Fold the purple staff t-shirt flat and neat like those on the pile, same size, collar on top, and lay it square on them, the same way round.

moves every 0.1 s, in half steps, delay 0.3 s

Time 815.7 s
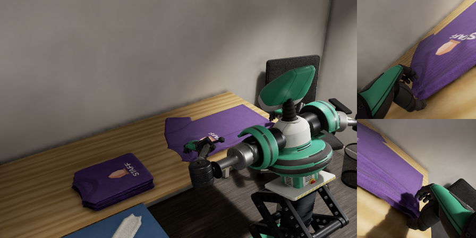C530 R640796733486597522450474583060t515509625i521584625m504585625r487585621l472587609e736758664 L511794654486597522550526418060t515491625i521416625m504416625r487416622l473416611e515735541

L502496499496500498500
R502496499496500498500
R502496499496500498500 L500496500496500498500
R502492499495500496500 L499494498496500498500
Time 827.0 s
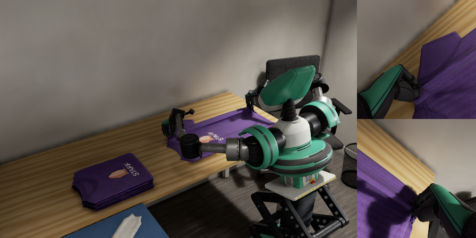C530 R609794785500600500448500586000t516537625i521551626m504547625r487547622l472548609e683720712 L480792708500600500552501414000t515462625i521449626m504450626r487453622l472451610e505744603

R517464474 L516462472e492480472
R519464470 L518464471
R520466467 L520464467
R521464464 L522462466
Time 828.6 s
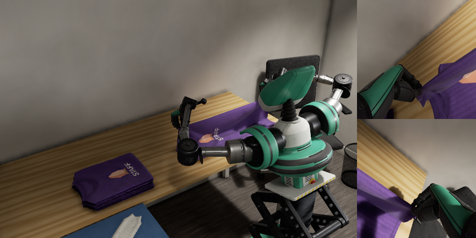C530 R625764758499600500449499586000t516537625i521551626m504547625r487547622l472548609e713716697 L496763681499600500551501414000t515462625i521449626m504450626r487453622l472451610e502735578

R523462465 L521462464
R522464466 L520462467
R520464467 L520464467499498498500
R520466467 L520466467
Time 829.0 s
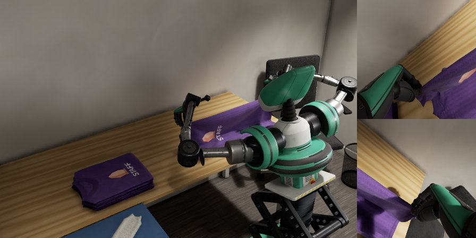C530 R630756751499600500449499586000t516537625i521551626m504547625r487547622l472548609e718719693 L501754674499600500551501414000t515462625i521449626m504450626r487453622l472451610e503733573

R518468468 L520466467e504488476
R519468470 L519468470
R519468473 L517468474
R517472474 L517472474
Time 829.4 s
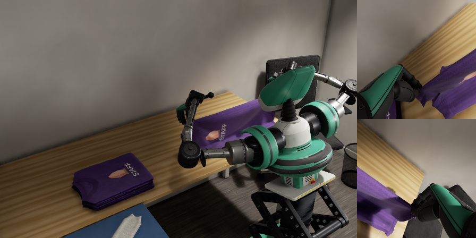C530 R634749744499600500448500586000t516537625i521551626m504547625r487547622l472548609e722722690 L505747667500600500552500415000t515462625i521449626m504450626r487453622l472451610e504731569

R515474475 L515474475
R514476477 L513476476
R513478478 L513478478
R512482481 L512480481
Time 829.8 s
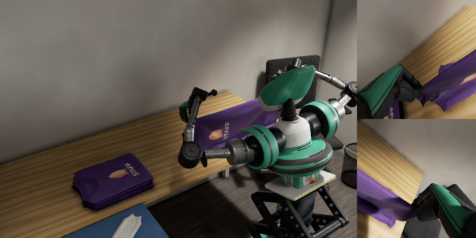C530 R637743739499600500448500586000t516537625i521551626m504547625r487547622l472548609e724724688 L508742662500600500552500414000t515462625i521449626m504450626r487453622l472451610e504730565

R511484484 L510484485
R509486488 L506486487
R504492491 L505492492
L502496496
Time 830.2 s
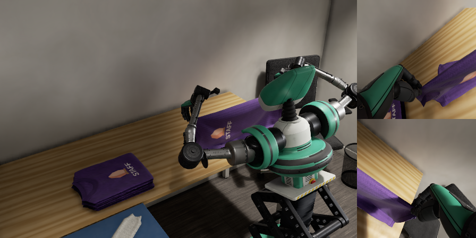C530 R640739734499600500448500586000t516537625i521551626m504547625r487547622l472548609e726726687 L511737657500600500552500414000t515462625i521449626m504450626r487453622l472451610e505729563

hold
hold
hold
hold
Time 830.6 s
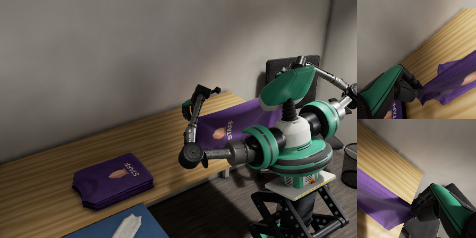C530 R640738733499600500448500586000t516537625i521551626m504547625r487547622l472548609e726726687 L512736656500600500552500414000t515462625i521449626m504450626r487453622l472451610e505729563

hold
hold
hold
hold
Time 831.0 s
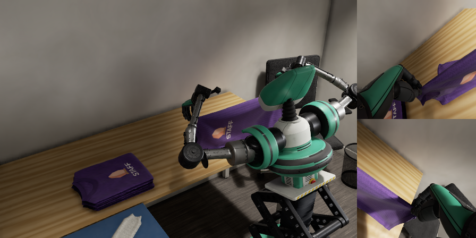C530 R640738733499600500448500586000t516537625i521551626m504547625r487547622l472548609e726726687 L512736656500600500552500414000t515462625i521449626m504450626r487453622l472451610e505729563

hold
hold
hold
hold
